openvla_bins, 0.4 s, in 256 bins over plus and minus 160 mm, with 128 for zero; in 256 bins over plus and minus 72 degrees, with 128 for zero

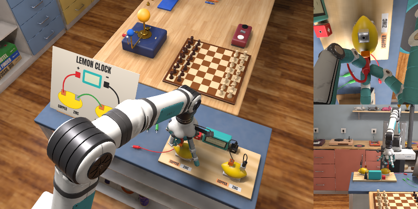R 94 136 1010, 0 61 79, -99 11 -8, 10, tips 0 -13 133, 110 -35 132, 8 11 134, -8 10 134, -113 -37 129. Base. Camera 1008, 0 -61 -79

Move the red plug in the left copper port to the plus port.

128 128 128 128 128 128 0 128 139 120 123 130 133 125 123 122 132 124 122 134 130 133 128 128 128
